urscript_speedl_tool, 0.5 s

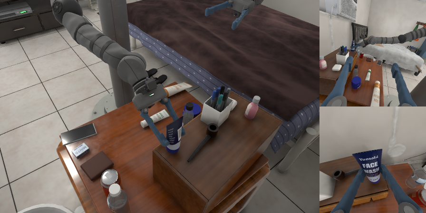R 45 554 419, 51 54 -67, -80 1 -60, 47. L 255 400 907, -74 14 -66, -67 -7 74, 124. Camera 812, 1 71 70, 100 -1 0

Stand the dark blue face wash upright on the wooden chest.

speedl(in_tool([-0.015, 0.000, 0.010, 0.00, 0.00, 0.00]), a=5) # right
rq_move(162) # right
speedl(in_tool([0.000, 0.000, 0.000, 0.00, 0.00, 0.00]), a=5) # left
rq_move(0) # left
